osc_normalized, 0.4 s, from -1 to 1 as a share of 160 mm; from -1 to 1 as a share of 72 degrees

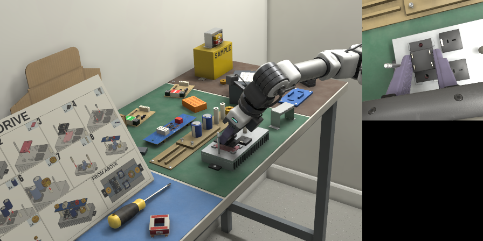R 624 220 69, 52 22 -83, 40 -92 1, 31. Base. Camera -306 831 697, 79 -41 -46, -49 -87 -7

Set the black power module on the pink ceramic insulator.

[-0.001, 0.001, -0.066, 0.003, 0.007, 0.000, 0.53, 0.000, 0.000, 0.000]
